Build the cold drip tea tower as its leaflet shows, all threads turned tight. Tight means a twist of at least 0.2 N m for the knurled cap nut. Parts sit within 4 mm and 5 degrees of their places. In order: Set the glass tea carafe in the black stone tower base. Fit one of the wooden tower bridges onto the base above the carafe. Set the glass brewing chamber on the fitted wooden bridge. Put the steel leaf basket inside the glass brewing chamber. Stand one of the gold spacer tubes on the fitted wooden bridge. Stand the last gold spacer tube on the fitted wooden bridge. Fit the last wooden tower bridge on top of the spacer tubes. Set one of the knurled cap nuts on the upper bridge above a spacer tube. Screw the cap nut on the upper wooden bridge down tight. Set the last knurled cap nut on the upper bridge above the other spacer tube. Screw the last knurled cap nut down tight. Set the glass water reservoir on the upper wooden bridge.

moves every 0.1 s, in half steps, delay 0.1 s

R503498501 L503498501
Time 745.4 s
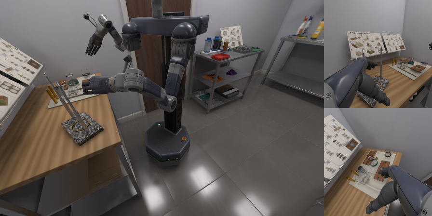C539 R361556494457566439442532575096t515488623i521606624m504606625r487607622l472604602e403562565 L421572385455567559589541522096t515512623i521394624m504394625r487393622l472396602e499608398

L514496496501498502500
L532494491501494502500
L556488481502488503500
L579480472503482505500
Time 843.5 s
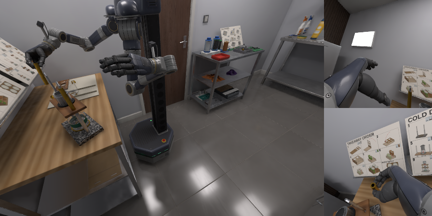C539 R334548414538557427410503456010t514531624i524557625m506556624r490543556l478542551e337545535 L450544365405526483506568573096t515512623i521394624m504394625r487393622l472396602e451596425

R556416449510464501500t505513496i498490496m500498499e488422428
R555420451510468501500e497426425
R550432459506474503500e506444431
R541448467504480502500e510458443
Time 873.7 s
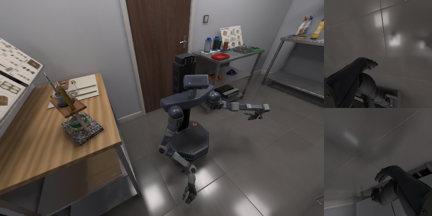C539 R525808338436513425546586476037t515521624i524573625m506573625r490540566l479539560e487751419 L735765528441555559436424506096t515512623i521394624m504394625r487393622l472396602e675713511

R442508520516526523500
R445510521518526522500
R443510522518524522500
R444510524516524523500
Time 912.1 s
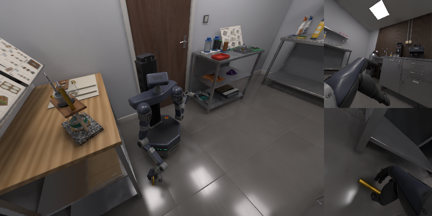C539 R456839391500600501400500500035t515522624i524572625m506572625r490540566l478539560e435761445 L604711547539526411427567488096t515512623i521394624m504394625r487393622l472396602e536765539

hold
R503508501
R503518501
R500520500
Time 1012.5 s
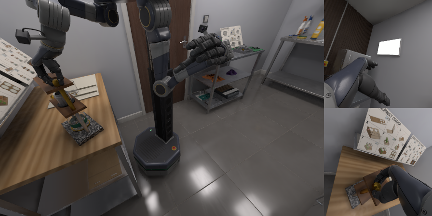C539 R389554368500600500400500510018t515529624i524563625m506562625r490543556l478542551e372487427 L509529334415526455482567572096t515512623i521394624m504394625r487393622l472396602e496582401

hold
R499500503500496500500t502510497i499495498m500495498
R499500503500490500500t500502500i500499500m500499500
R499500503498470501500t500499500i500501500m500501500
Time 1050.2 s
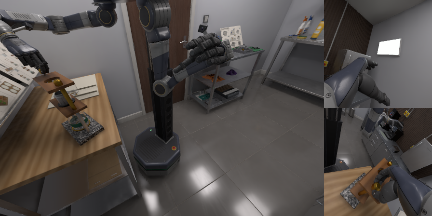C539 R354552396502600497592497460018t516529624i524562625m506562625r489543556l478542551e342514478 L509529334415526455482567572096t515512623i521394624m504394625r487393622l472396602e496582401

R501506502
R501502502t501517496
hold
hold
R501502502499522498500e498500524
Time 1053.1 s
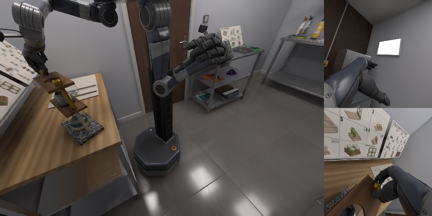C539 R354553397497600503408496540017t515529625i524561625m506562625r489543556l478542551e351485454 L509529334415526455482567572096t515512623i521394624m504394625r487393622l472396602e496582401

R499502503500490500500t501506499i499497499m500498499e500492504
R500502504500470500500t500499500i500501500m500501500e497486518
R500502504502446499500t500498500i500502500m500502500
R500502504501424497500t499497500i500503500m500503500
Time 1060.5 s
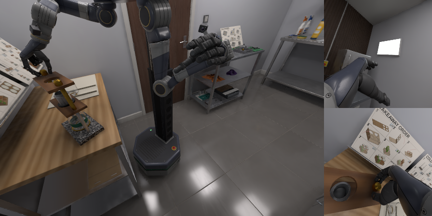C539 R354554397500600501419501442032t515523624i524570625m506570625r490541562l479540556e343492486 L509529334414526455482567572096t515512623i521394624m504394625r487393622l472396602e496582401

R501498502498410501500r500500502l500500502e501528581
R500498500497418499500r500500502
R500498500499424498500
R501498502499426498500l501500501
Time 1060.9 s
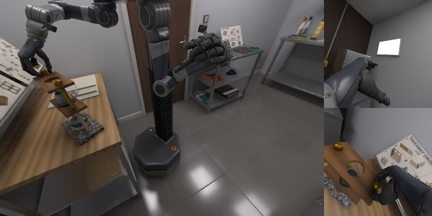C539 R354554397499600501473500404032t515523624i524570625m506570625r490541565l478539559e343499499 L509529334415526455482567572096t515512623i521394624m504394625r487393622l472396602e496582401

R501500502499424498500e498552504
R501500502499420498500e496542486 Le499498503
R501500502498414501500
R501500502498408501500e494538446
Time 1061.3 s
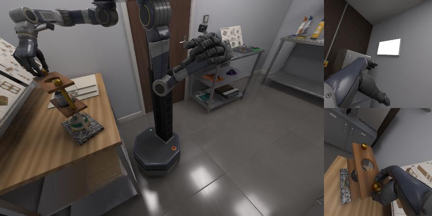C539 R354554397500600500531500405032t515523624i524570625m506570625r490541566l479539559e342510496 L509529334415526455482567572096t515512623i521394624m504394625r487393622l472396602e496582401

R501500502500402500500
R503500501500400500500
R503498501501398502500e504496400
R503498501501402502500
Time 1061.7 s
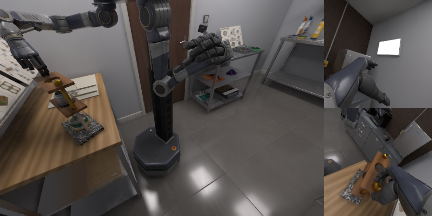C539 R354554397501600499587499451032t515523624i524570625m506570625r490541566l479539559e341513478 L509529334415526455482567572096t515512623i521394624m504394625r487393622l472396602e496582401

R501498502501426502500
R501500502501452502500
R500500504501476502500e506490475
hold
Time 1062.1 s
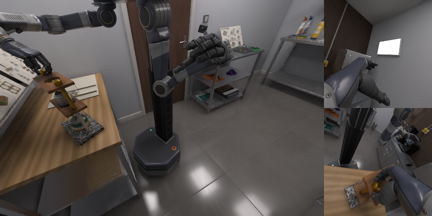C539 R354554396501600499600499498032t515523624i524570625m506570625r490541566l479539559e343511466 L509529334415526455482567572096t515512623i521394624m504394625r487393622l472396602e496582401

hold
hold
hold
Rt500501500m500499500
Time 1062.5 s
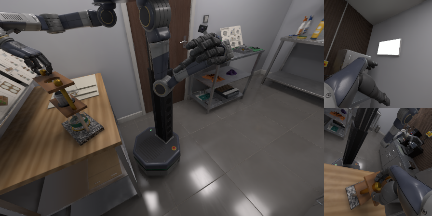C539 R354554397501600499600499499032t515523624i524570625m506570625r490541566l479539559e343511466 L509529334415526455482567572096t515512623i521394624m504394625r487393622l472396602e496582401

Rt500505500i500495500m500495500
hold
Rt500505500i500495500m500495500
Rt500504500i500495500m500495500
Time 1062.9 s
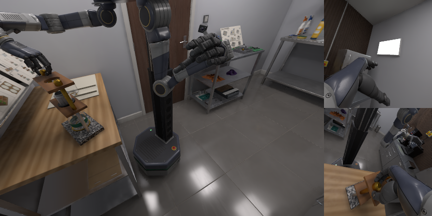C539 R354554397500600500600500499023t515527624i524566625m506566625r490541566l479539559e343511466 L509529334415526455482567572096t515512623i521394624m504394625r487393622l472396602e496582401

R501498502t500504500i500497500m500495500
Rt501504499m500498499
Rt501511496i499495498m500496497r500500498l500500498
Rt502517494i498492497m500493496r500500497
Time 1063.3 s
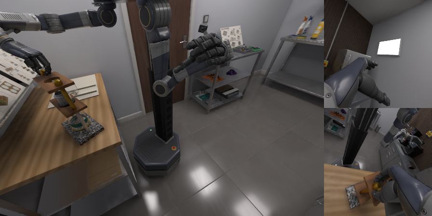C539 R354554396500600500600500499020t515529624i524564626m506564625r490541565l479539559e343511466 L509529334415526455482567572096t515512623i521394624m504394625r487393622l472396602e496582401

R501500502500514500500l501500497
R502498503500534500500i499491497m500492497r500500497
R502498503498560501500t501515496r500500497l501501498e488508563
R502498503498586501500l500500498
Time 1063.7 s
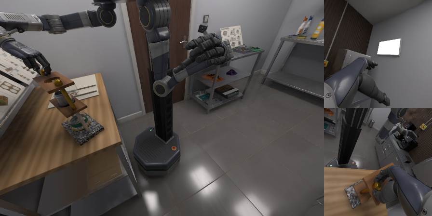C539 R354554397500600500596500473018t515530624i524563625m506563625r490541561l479540556e342512474 L509529334414526455482567572096t515512623i521394624m504394625r487393622l472396602e496582401

R502498503500600500500i498492498r500500497l500500498e493504599
R501498502499604498500
R503498501498600501500t503516495r500501497l500501498e504476581
R503498501498594501500e506448566
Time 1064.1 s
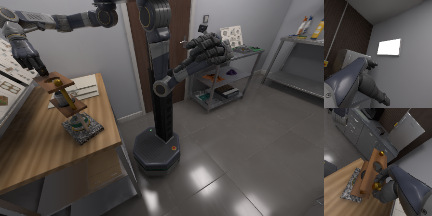C539 R354554397499600500551501414018t514530624i524563625m506563625r490541558l479540553e342511494 L509528334415526455482567572096t515512623i521394624m504394625r487393622l472396602e496582401

R503498501499586498500e508428542
R502498499499580498500r500501498l500501498
R502498499498574501500e508440505
R503498501498574501500e501478490
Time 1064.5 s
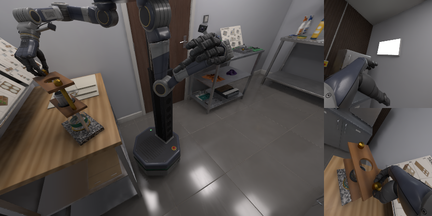C539 R354554397499600500492500400018t514530624i524563625m506563625r490542556l478541551e344496500 L509529334415526455482567572096t515512623i521394624m504394625r487393622l472396602e496582401

R502500499499578498500e495500473
R502500499499580498500
R502498499500586500500
R502500499500596500500t505516495r499501500
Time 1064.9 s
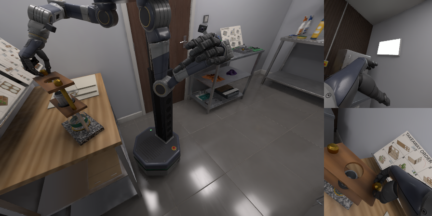C539 R354554397500600500436500423018t514530624i524563625m506563625r490542556l478541551e343493491 L509529334415526455482567572096t515512623i521394624m504394625r487393622l472396602e496582401

R502500499500602500500e506480392
R499498498503604501500
R499498498503606501500e521498386
R500500500503606501500e532486393
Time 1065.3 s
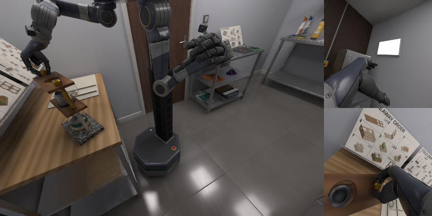C539 R354554396500600500400500490018t514530624i524562625m506563625r489543556l478541551e345491468 L509529334415526455482567572096t515512623i521394624m504394625r487393622l472396602e496582401

R500500500503588501500e535472417
R500498500502562499500e531466447
R501498502500536500500e523474468
R501498502500516500500
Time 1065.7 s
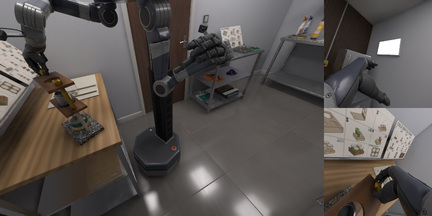C539 R354554396499600500408499538018t514530624i524562625m506563625r489543556l478541551e351485455 L509529334415526455482567572096t515512623i521394624m504394625r487393622l472396602e496582401

hold
hold
R500498500502496499500t503512497i499495499m500495499
R500498500502488499500t501503500i500499500m500499500
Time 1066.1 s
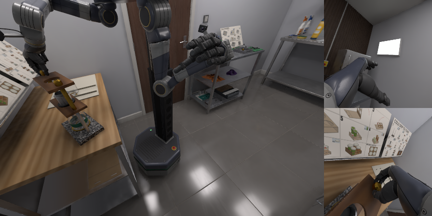C539 R354554396499600500408499539018t514530624i524563625m506563625r489543556l478541551e351485455 L509529334415526455482567572096t515512623i521394624m504394625r487393622l472396602e496582401

R500498500502470499500t500499500i500501500m500501500
R501500502501448497500t500498500i500502500m500502500e490484538
R501500502501424497500t500497500i500503500m500503500
R500500504500406500500t500496500i500505500m500504500e469516586
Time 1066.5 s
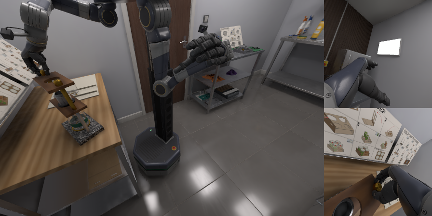C539 R354554396500600501400500501024t514527624i524565625m506566625r489543556l478541551e349482463 L509529333415526455482567572096t515512623i521394624m504394625r487393622l472396602e496582401

R501500506500400500500t501496500i500505500m500504500r500499502l500499501e460550605
R501498506499400498500t501498500r500498506l501498505
R501498506499404498500t501499500r500499505l501499504e482546608
R500500504500408500500i500501500l501499506e489560595
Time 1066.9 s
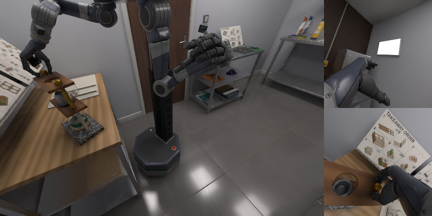C539 R354554396500600501426500433031t515523624i524570625m506570625r490541561l478540555e343491486 L509529334415526455482567572096t515512623i521394624m504394625r487393622l472396602e496582401

R501500502498416501500r501498503
R501500502497422499500r501498504l500499504e506512557
R501498502499426498500r500499503l500500502e508490537
R501498502499428498500
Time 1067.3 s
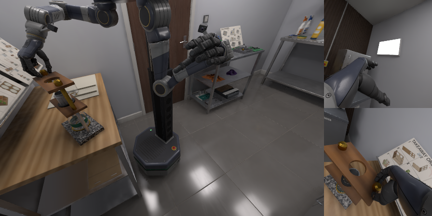C539 R354554396499600500479500402032t515523624i524570625m506570625r490539565l478539559e343496499 L509529334415526455482567572096t515512623i521394624m504394625r487393622l472396602e496582401

R500500500499428498500r500501501
R498500501500426500500e494558490
R499500503500418500500
R501498502500410500500e493548448
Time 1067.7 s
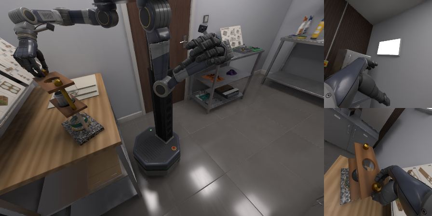C539 R354554396500600500536500407032t515523624i524570625m506570625r490540566l478539560e342508497 L509529334415526455482567572096t515512623i521394624m504394625r487393622l472396602e496583401

R503498501500404500500
R504500502500400500500e498518413
R502500503500398500500
R501500502501400502500e509490397
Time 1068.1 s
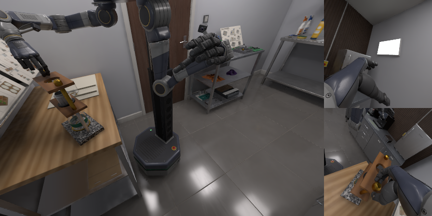C539 R354554397501600499590499456032t515523624i524570625m506570625r490540566l478539560e341513479 L509529334415526455482567572096t515512623i521394624m504394625r487393622l472396602e495582401

R503500501501420502500
R503498501501446502500
R502498503501472502500
R500498504
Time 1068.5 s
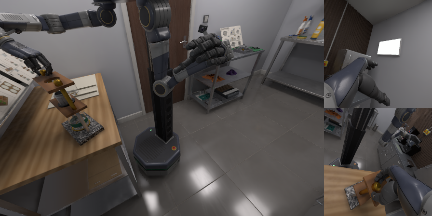C539 R354554396501600499600499499032t515523624i524570625m506570625r490540566l478539560e343512466 L509529334415526455482567572096t515512623i521394624m504394625r487393622l472396602e496582401

hold
hold
hold
hold
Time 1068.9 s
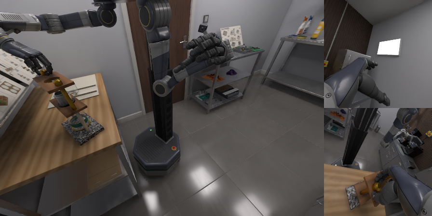C539 R354554397501600500600499499032t515523624i524570625m506570625r490540566l478539560e343511466 L509529334415526455482567572096t515512623i521394624m504394625r487393622l472396602e496582401

Rt500505500i500495500m500495500
hold
Rt500505500i500495500m500495500
Rt500504500i500494500m501495500
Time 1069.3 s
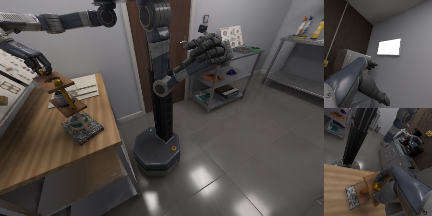C539 R354554396501600500600499499023t515527624i524565625m506565625r490540566l478539560e343511466 L509529334415526455482567572096t515512623i521394624m504394625r487393622l472396602e496582401

Rt500499500i500495500m501495500
Rt500501500i500499500m500499500
Rt501508498i499497499m499497498r500500499l500500499
Rt501515496i499495498m499495497r500500497l501500497
Rt502518494i498492497m500493496
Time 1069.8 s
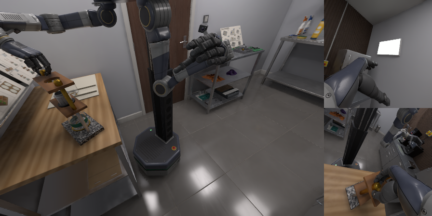C539 R354554396500600500600500499019t515529624i524563626m506563625r490540564l479539558e343511466 L509529334415526455482567572096t515512623i521394624m504394625r487393622l472396602e496582401

Rt502517495r500500497l501501497
R501498502498510501500i499491497m500492497r500500497
R502498503498530501500l500500498e492502530
R502498503500554500500r500500497l500500498
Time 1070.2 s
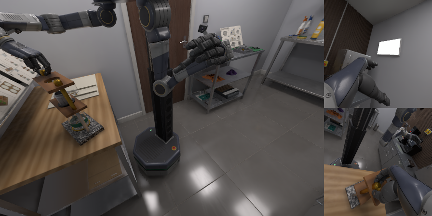C539 R354554396500600499599500488018t515530624i524563625m506562625r491540561l479540555e343512470 L509529334415526455482567572096t515512623i521394624m504394625r487393622l472396602e496582401

R502498503500580500500e488504579
R502500503498598501500t502517495r500501497l500501498
R502498503498604501500e498492599
R501498502499602498500
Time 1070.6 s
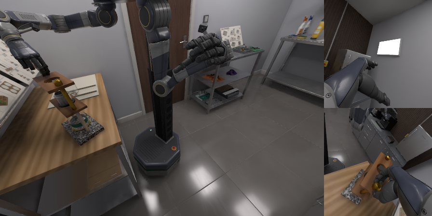C539 R354554397499600500569501428018t515530624i525563625m506562625r491541558l479541553e341512489 L509529334414526455482567572096t515512623i521394624m504394625r487393622l472396602e496582401

R501498502499594498500r499501499l500501498e505464564
R503498501498588501500e509430546
R503500501498582501500e511414526
R503500501499574498500t503517495r500501499e509438507
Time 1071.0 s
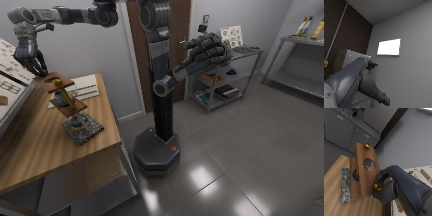C539 R354554397499600500508500400018t515530624i525562625m506562625r490542557l478542551e343498500 L509529334415526455482567572096t515512623i521394624m504394625r487393622l472396602e496582401

R503500501499572498500e501482495
R503500501500576500500e493522476
R503498501500580500500e491522457
R503500501500586500500
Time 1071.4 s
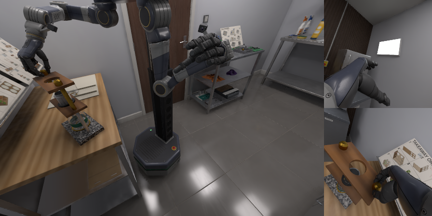C539 R354554397500600500453500412018t515530624i525562625m506562625r490542556l478542551e343498495 L509529334415526455482567572096t515512623i521394624m504394625r487393622l472396602e496582401

R502500499500594500500
R502500499501600502500e503480394
R502500499503604501500e511482384
R502500499502606499500
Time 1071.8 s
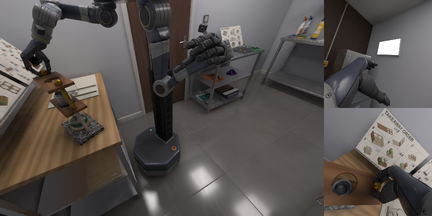C539 R354554397500600500406500467018t514530624i524562625m506562625r490542556l478542551e343494475 L509529334415526455482567572096t515512623i521394624m504394625r487393622l472396602e496582401

R502500499503606501500e531476391
R500500500503594501500e540444411
R500498500501568502500e533458441
R501498502500542500500t506517495r500501500e521480464
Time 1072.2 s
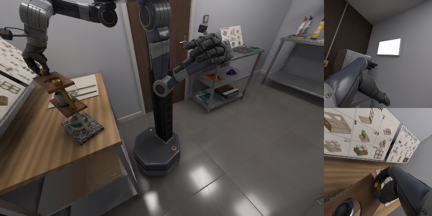C539 R354554396499600500405499532018t513530624i524562625m506563625r490542556l478542551e349487457 L509529334415526455482567572096t515512623i521394624m504394625r487393622l472396602e496582401

R501500502502518499500
hold
hold
hold
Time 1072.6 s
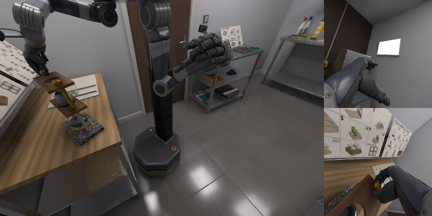C539 R354554397500600500408500539018t515530624i524562625m506562625r490543556l478542551e350486455 L509529334415526455482567572096t515512623i521394624m504394625r487393622l472396602e496582401

R500498500502498499500t503510498i499496499m500495499
R500498500500490500500t500501500i500499500m500499500
R500500500500470500500t500499500i500501500m500501500
R501500502502448499500t500498500i500503500m500503500e491486536
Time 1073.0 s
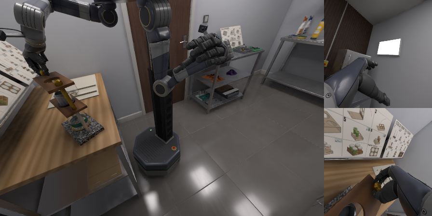C539 R354554396499600500404499529020t514528625i525563625m506564626r490543556l478542551e349486457 L509529334415526455482567572096t515512623i521394624m504394625r487393622l472396602e496582401

R501500502502424499500t500497500i500504500m500504500
R502500503500406500500t500495500i500506500m500506499r500499502l500499501
R503500505499400498500t500495500r500498503l500499504e468532603
R502500508499398498500t500495500i499503500m500503500r500497504l500499503e468564612
